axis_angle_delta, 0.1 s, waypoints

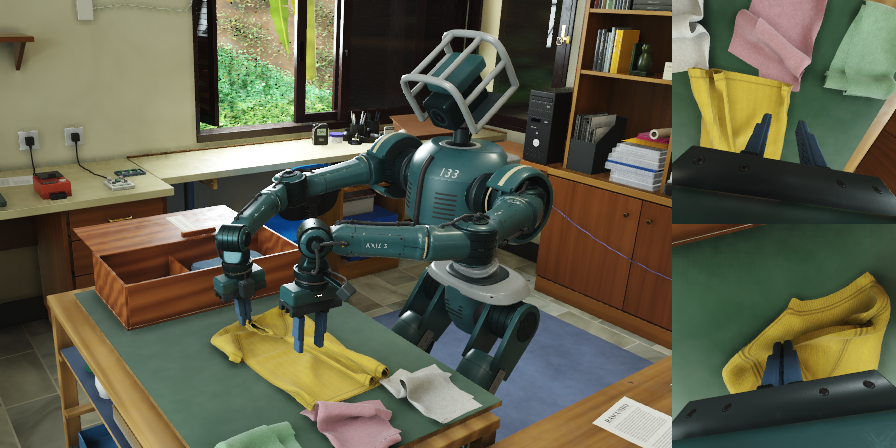R 577 -112 41, -12 0 -99, -99 1 12, 2. L 615 215 143, 3 0 -100, 100 -1 3, 35. Base. Camera 1245 1151 764, -56 -76 -32, -81 58 3

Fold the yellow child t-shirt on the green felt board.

right position: 0.0 0.0 0.0; rotation: -0.58 -0.81 -0.10 0.1; gripper: 0.1
left position: 0.0 0.0 0.0; rotation: 0.30 0.95 -0.04 0.4
base: 0.0 0.0 0.0
